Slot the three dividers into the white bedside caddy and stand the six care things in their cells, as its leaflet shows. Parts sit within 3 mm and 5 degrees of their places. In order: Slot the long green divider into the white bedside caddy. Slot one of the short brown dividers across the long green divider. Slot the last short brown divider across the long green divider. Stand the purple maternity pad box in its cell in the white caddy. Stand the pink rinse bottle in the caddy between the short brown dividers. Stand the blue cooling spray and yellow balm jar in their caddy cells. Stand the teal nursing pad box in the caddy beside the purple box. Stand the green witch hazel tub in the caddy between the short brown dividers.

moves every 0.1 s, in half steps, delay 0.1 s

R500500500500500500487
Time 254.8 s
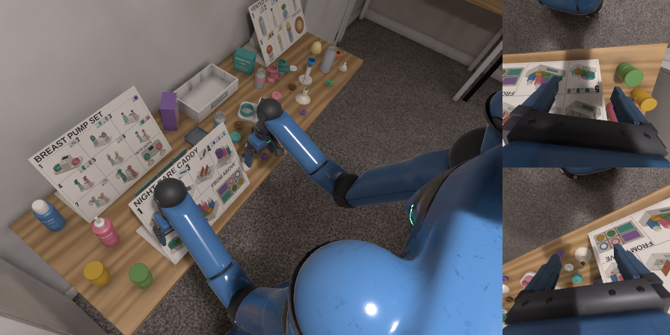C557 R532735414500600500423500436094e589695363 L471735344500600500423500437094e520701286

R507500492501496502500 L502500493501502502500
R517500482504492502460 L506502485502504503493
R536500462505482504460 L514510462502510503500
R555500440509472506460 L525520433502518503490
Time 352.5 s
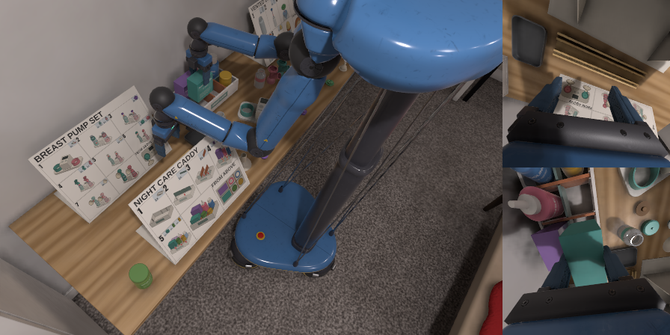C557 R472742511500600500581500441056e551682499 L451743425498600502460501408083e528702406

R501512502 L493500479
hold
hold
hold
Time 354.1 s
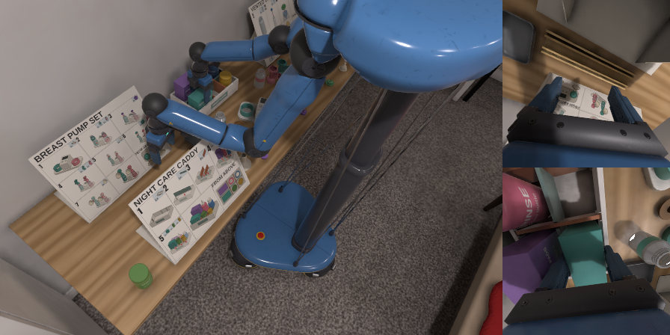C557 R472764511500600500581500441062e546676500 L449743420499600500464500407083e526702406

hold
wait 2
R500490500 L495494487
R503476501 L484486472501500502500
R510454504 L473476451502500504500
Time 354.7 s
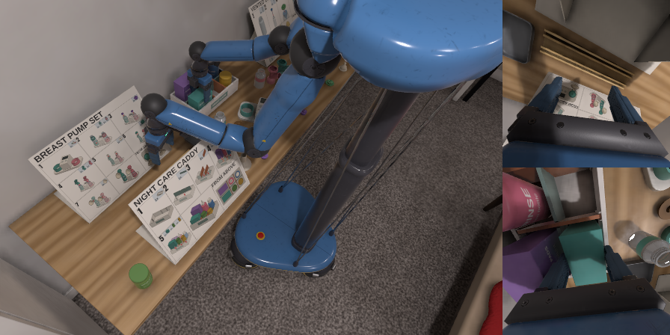C557 R472763511500600500581500441062e546677499 L448742418499600500464500407083e525701406

R524438510 L464466430502500504500
R550438520 L463460416500500506500
R571448531 L465458413501500508500
R588462539 L469456411500500511500
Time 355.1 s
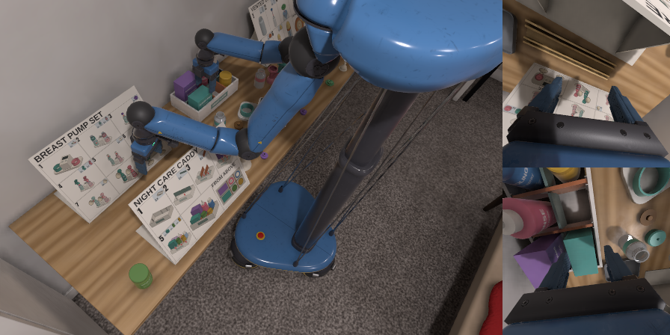C557 R480750514499600500581500441062e556686499 L440734402495600502464500407083e520700402

R594476543 L471456410499500513500
R596486542 L475456409499500513500
R596490542 L478456407498500512500
R598494543 L484458405498500510500
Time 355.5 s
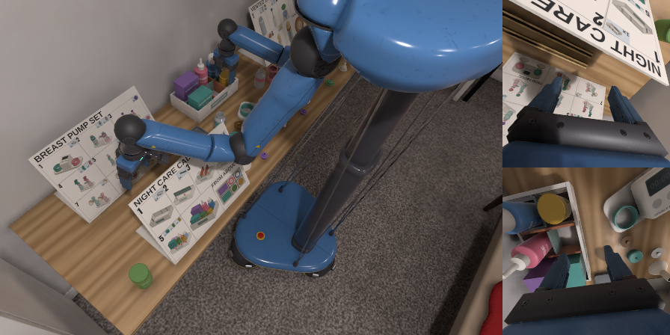C557 R500745523499600500581501441062e574696500 L433725382486599502464497407083e514698396

R598494543 L490460404498500510500
R597496544 L496464404499500507500
R597496544 L502468402500498504500
R596496542 L510478400500498504500
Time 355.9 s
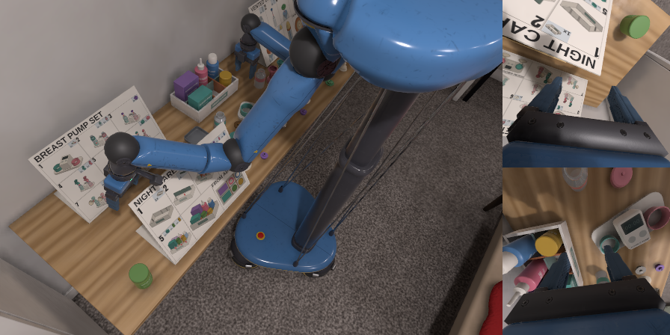C557 R522744532499600499581500441062e590701499 L431716360480598502464494407083e510695387

R588496539 L515490401500500504500
R564498529 L518508403501500502500
R540500518 L522526408502500499500
R519500509 L522548419505500496500
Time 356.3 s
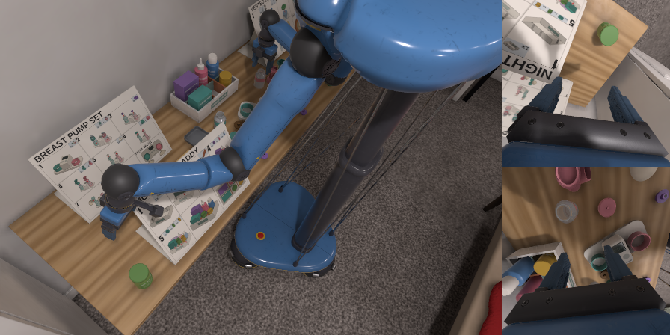C557 R538743539499600499581500441062e601704496 L435716339478598503464495407083e508692378

L521568432507500495500
L520582448505500496500
L515590463
L511598476500500500500
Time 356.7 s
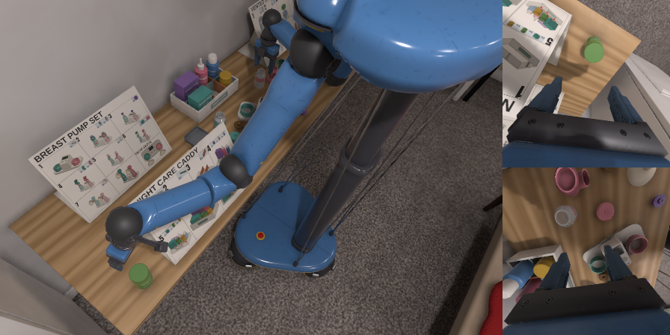C557 R539743540500600500581500441062e602704495 L439732324481598508464500407083e510690371

L509600485
L505590491
L501578497
R500500500 L498554501
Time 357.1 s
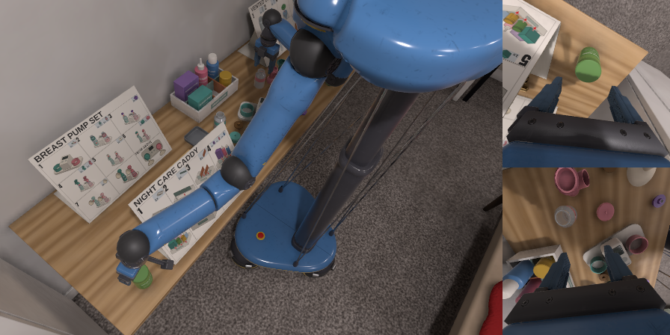C557 R539743540500600500581500441062e602704495 L441752321481598508464501407083e511690370

L498530501
L500510500
hold
hold
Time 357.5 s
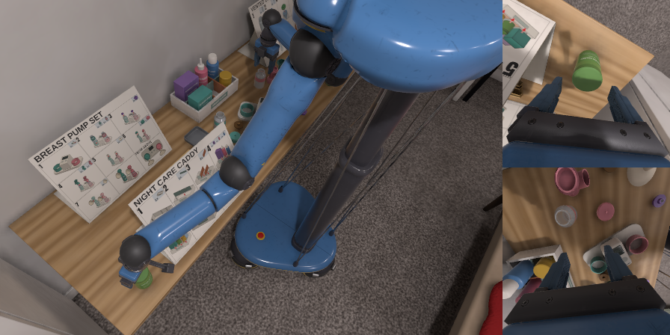C557 R539743540500600500581500441062e602704495 L440758321481598507464500407083e511690369

L501500502
hold
hold
hold
L500514500500500500493
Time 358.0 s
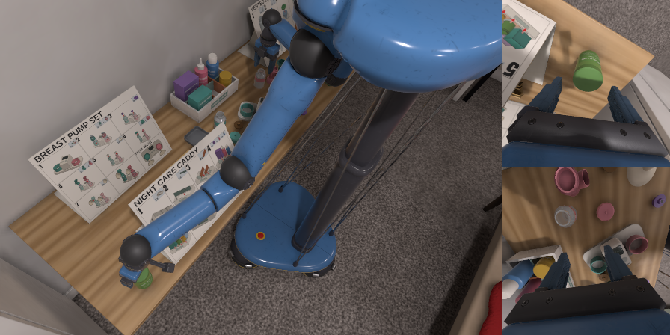C557 R539743540500600500581500441062e602704495 L440758321481598507464500407083e511690370

L500528500
L500540500
L499544498
L499534498501500502493
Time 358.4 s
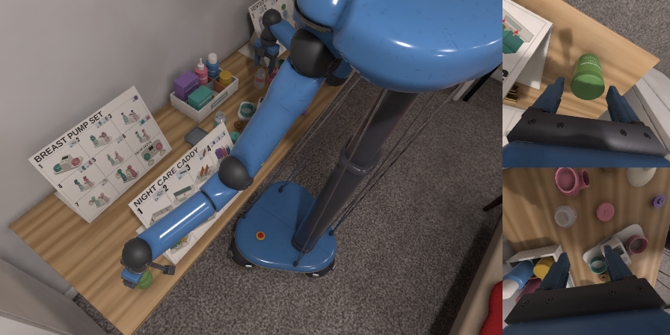C557 R539743540500600500581500441062e602704495 L440765321481598508464500407076e510689369

L499518498
hold
hold
L503500501500500500493
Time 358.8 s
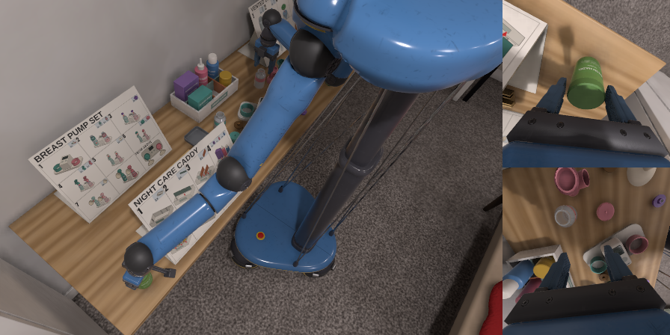C557 R539743540500600500581500441062e602704495 L440769321480598508464500407069e509688367

hold
L500500500500500500493
hold
L500500500500500500493
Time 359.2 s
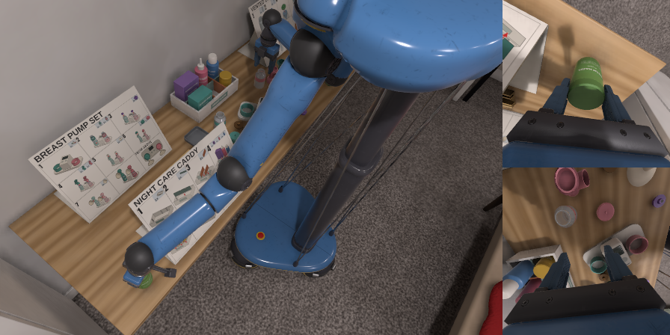C557 R539743540500600500581500441062e602704495 L441769321480598508464500407057e509688367

hold
hold
L500500500500500500504
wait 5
L498488501
L499474503499500503500
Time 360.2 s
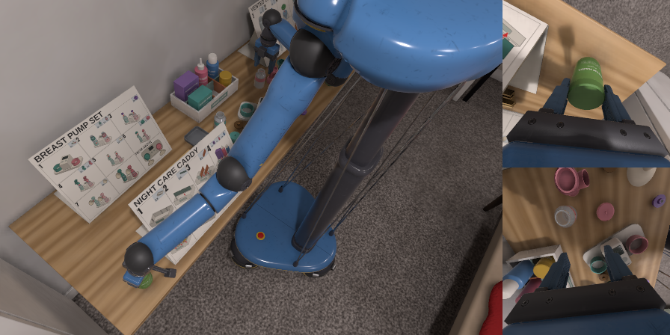C557 R539743540500600500581500441062e602704495 L441769321481598508464501407057e509688367

L497446503497500503500
L494420507494500507500
L487402516493500509500
L482398525493502509500
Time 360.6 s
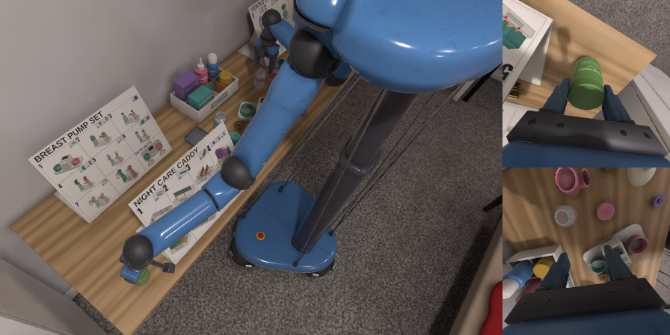C557 R539743540500600500581500441062e602704495 L439758322478597505464497407057e513692371

L475400534493502509500
L468404544495502509500
L466412553495502509500
L463418561498502510500
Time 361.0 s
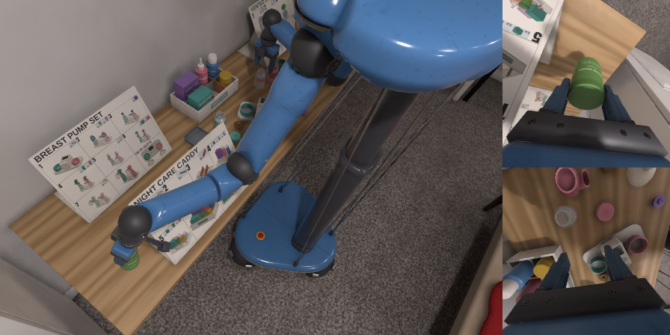C557 R539743540500600500581500441062e602704495 L435736329471596501463489408057e514694377

L462424570499502509500
L463428576499502509500
L465434582500504506500
L467442587500504506500
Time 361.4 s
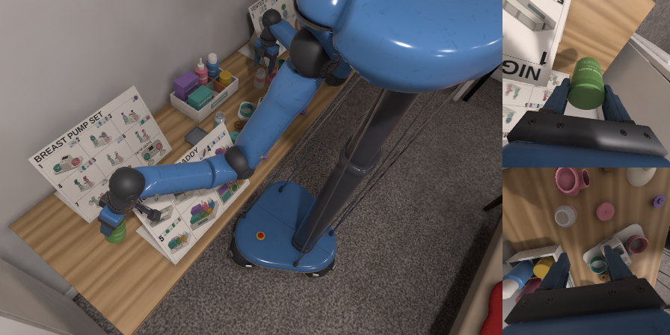C557 R539743540500600500581500441062e602704495 L426719345464593499463485408057e512695382

L472448592502504506500
L478454596504504505500
L485458599504504505500
L493464603504504505500
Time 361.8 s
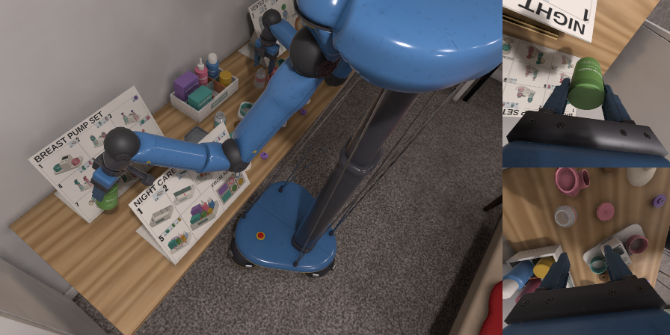C557 R539743540500600500581500441062e602704495 L420708365461592501461485409057e508694388

L505472604505506502500
L516478606504506500500
L524484605506504500500
L531490604506504500500
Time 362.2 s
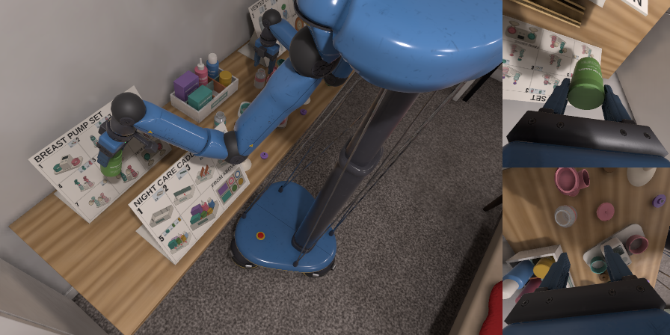C557 R539743540500600500581500441062e602704495 L421701388459591505458486410057e509695396

L537494604506506500500
L543500601506506498500
L544504601506506498500
L547506602506506498500
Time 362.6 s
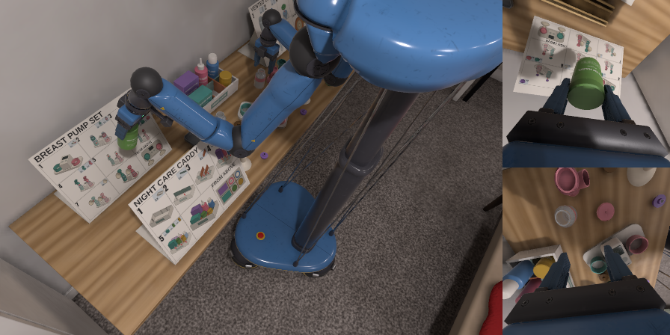C557 R539743540500600500581500441062e602704495 L429700411460591510455490411057e514698403

L546508600506504498500
L546510600507504497500
L544512601507506497500
L542514600506506498500
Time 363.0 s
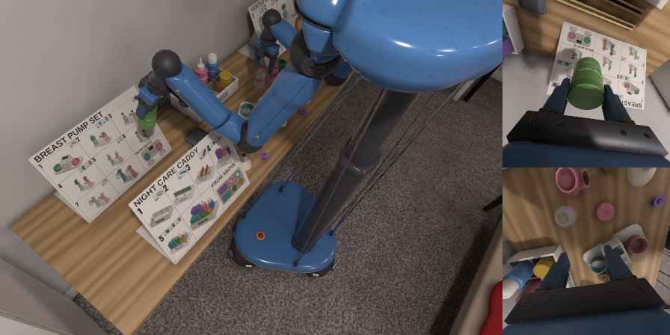C557 R539743540500600500581500441062e602704495 L440702434462591515452495412057e521700409

L542518600505506496500
L542520600505504496500
L542522600505504496500
L542526600505506496500
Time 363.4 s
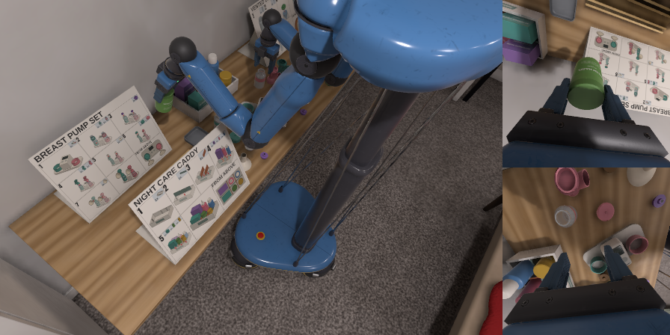C557 R539743540500600500581500441062e602704495 L449706456465592519449499414057e525701414

L541528598505506496500
L542530595505504496500
L541534593502504495500
L541538593502504495500
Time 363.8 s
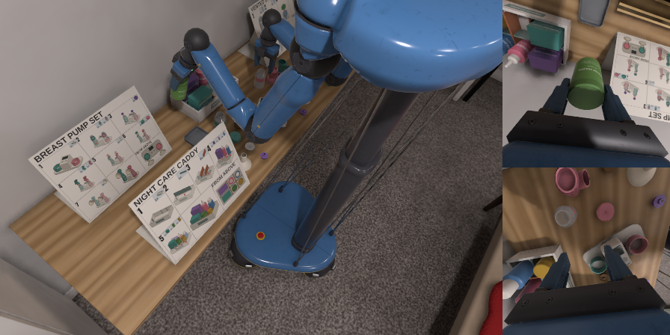C557 R539743540500600500581500441062e602704495 L459712478469592523446503416057e528700419

L541540593500504496500
L542540591500504496500
L544542590500504494500
L544544590498504494500
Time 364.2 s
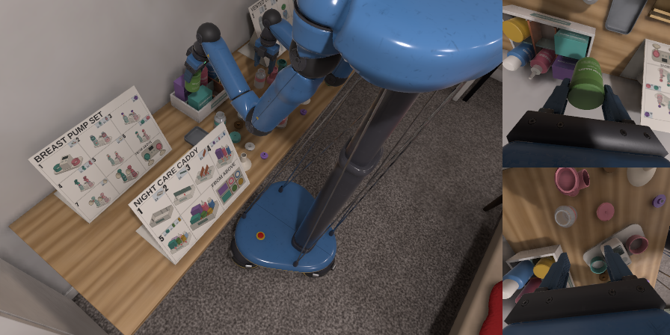C557 R539743540500600500581500441062e602704495 L468721498473593523444504417057e529699426

L541546587498502494500
L543548586495502493500
L541552582493504494500
L539556577491504493500
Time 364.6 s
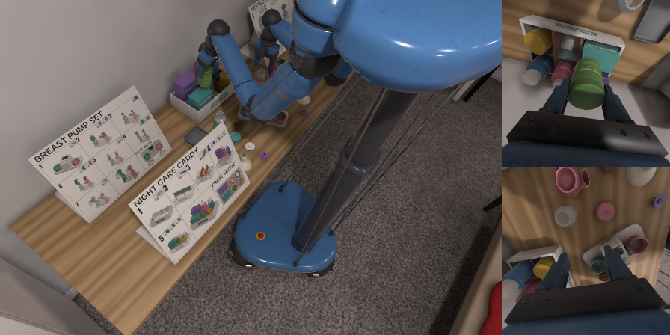C557 R539743540500600500581500441062e602704495 L478732517478595521443504418057e529695437

L531558559491502493500
L521554539491500495500
L510542520494500496500
L502524506
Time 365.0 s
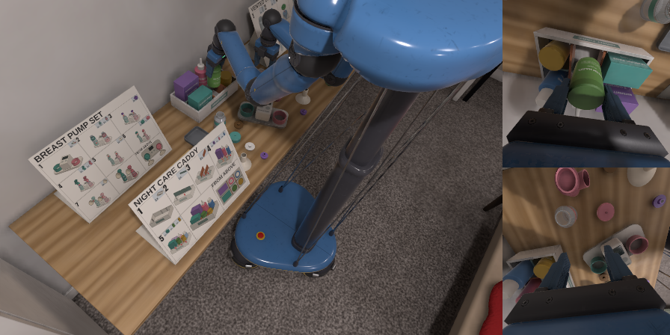C557 R539743541500600500581500441062e602704495 L486745531482597514442500419057e528689449

L499510498
hold
hold
hold
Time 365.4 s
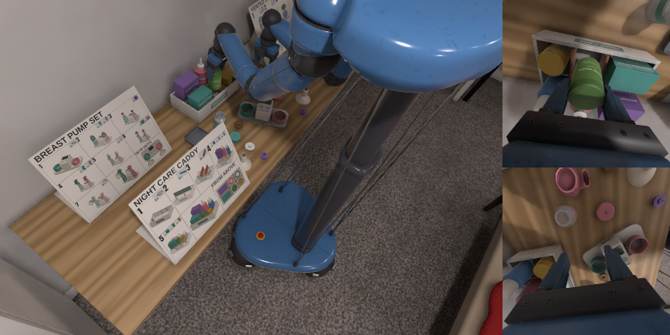C557 R539743540500600500581500441062e602704495 L486749531483598513441500419057e527688450

L500514500
L500530500
L500552500
L499568498
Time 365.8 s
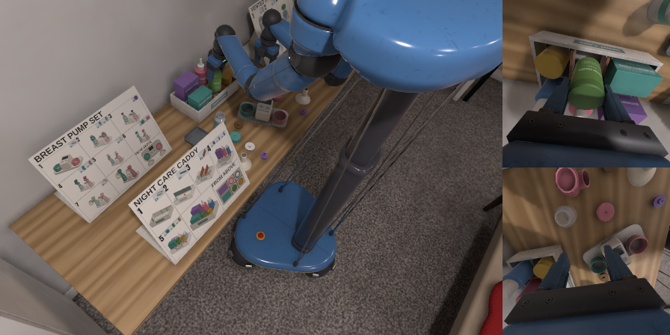C557 R539743540500600500581500441062e602704495 L486752531483598512441500419057e527687451

L499562498
L500546500
L500528500
L500514500500500500510
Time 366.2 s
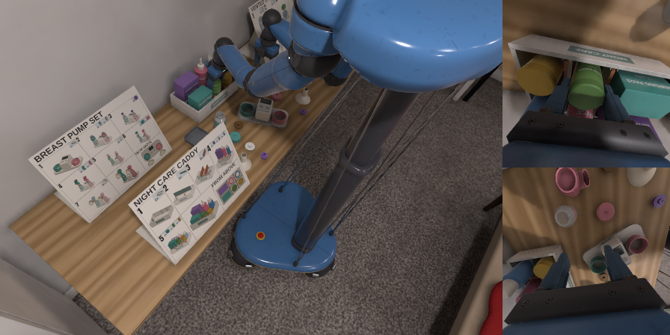C557 R539743540500600500581500441062e602704495 L486766531483598512441500419057e526685453

L502506499500500500505
hold
L502502499
hold
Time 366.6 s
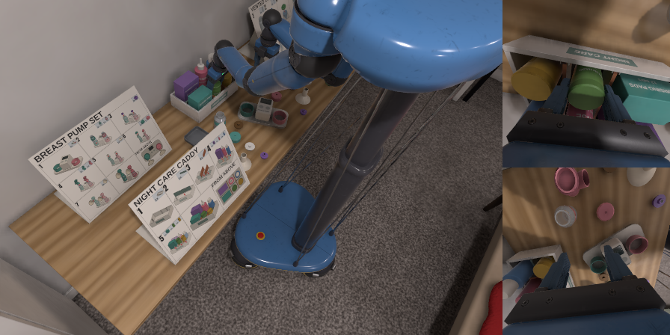C557 R539743540500600500581500441062e602704495 L486767531483598513441500419066e525684454

hold
hold
hold
hold
hold
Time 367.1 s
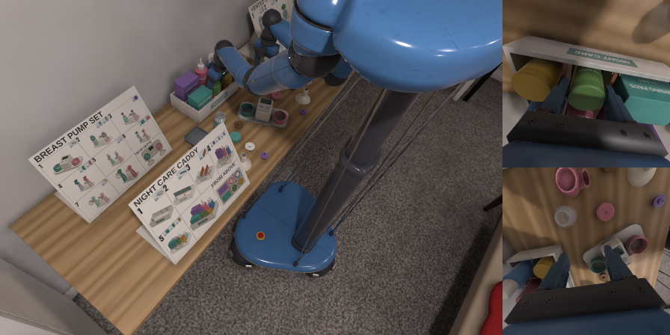C557 R539743540500600500581500441062e602704495 L486768531483598512441500419062e525684454

L501498497
hold
hold
hold
R508500508 L500488500
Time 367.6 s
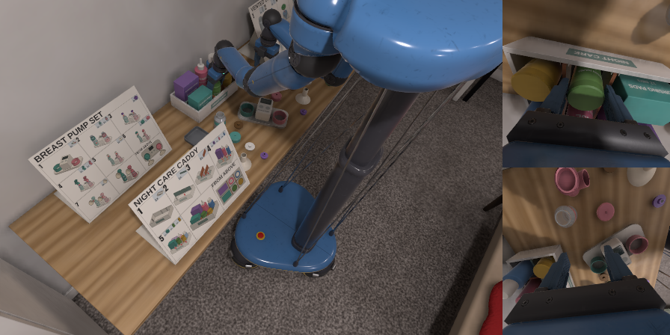C557 R539743540500600500581500441062e602704495 L486767531483598512441500419062e526685454

R517500519 L501472497
R529498533 L508448494
R538498543 L517428489
R533500536 L539430473
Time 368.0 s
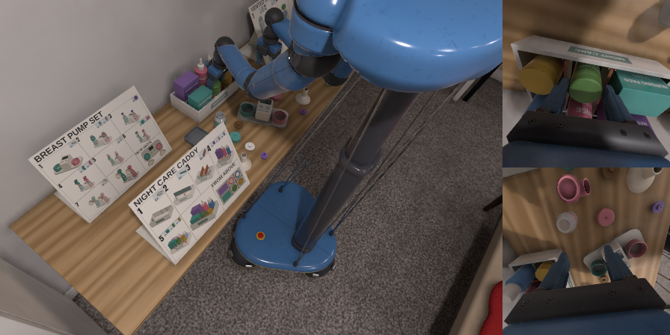C557 R543743545500600500581500441062e603704496 L487761530483598513441500419062e527687451

R521500524502500499500 L560442457
R511498511 L576460444
R503498503 L587478438
L589490434
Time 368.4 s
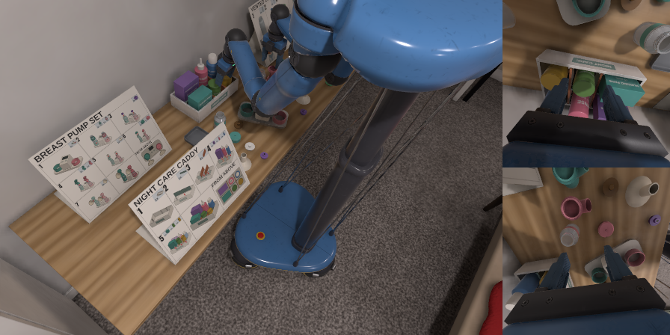C557 R548743550500600500581500441062e603704496 L498748522483598513441500419062e535695439

L588496437
L582498442
L570500449
L547500467
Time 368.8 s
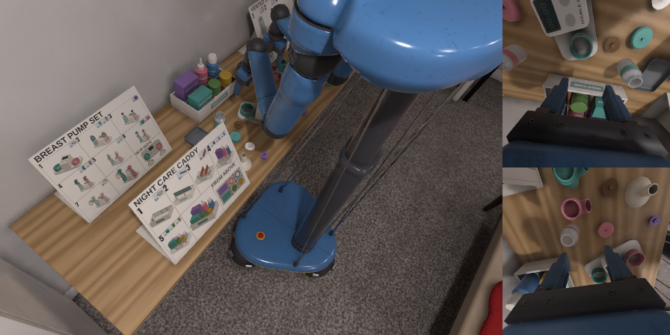C557 R548743550500600500581500441062e603704496 L517746508483598513441500419062e543702423

L527500482
hold
hold
L500500500
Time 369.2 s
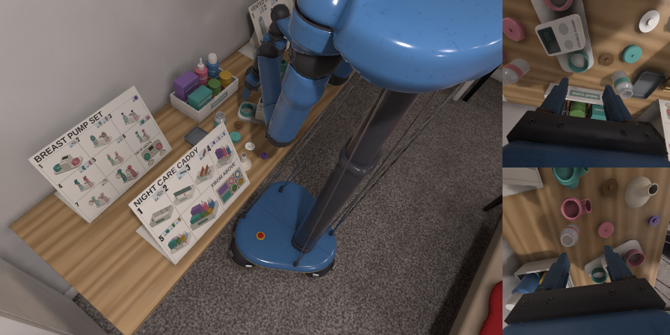C557 R548743550500600500581500441062e603704496 L524746503483598513441500419062e545703418

hold
L502500499
hold
hold
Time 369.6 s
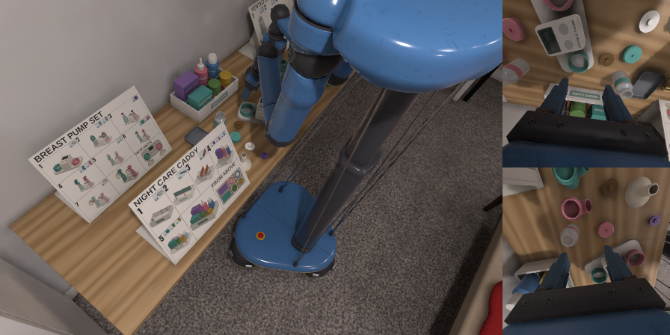C557 R548743550500600500581500441062e603704496 L524746503483598512441500419062e545703418

hold
hold
hold
hold
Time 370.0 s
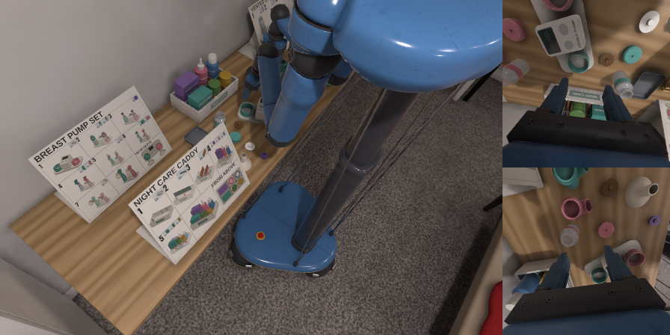C557 R548743550500600500581500441062e603704496 L524746503483598512441500419062e545703418

hold
hold
